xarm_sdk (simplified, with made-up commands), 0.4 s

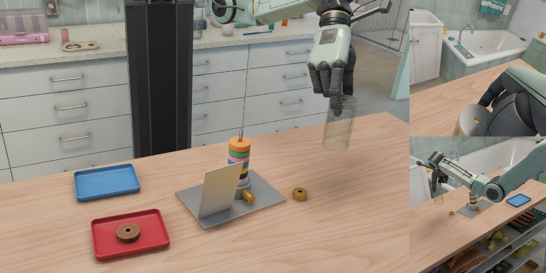R 789 230 1080, 24 20 -95, 64 -77 0, 34, tips 19 20 148, 20 92 150, 8 53 77, -14 50 69. Camera 1489 -292 1438, -84 26 -48, 28 96 3
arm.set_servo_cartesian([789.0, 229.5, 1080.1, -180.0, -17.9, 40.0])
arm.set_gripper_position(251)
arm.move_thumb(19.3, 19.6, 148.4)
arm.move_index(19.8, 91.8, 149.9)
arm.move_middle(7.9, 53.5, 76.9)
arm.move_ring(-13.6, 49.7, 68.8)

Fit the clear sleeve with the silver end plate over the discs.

arm.set_servo_cartesian([780.8, 171.7, 1144.5, -179.9, -17.7, 39.9])
arm.set_gripper_position(138)
arm.move_thumb(20.4, 33.0, 146.5)
arm.move_index(21.3, 78.9, 147.9)
arm.move_middle(7.9, 53.4, 76.8)
arm.move_ring(-13.6, 51.9, 67.5)
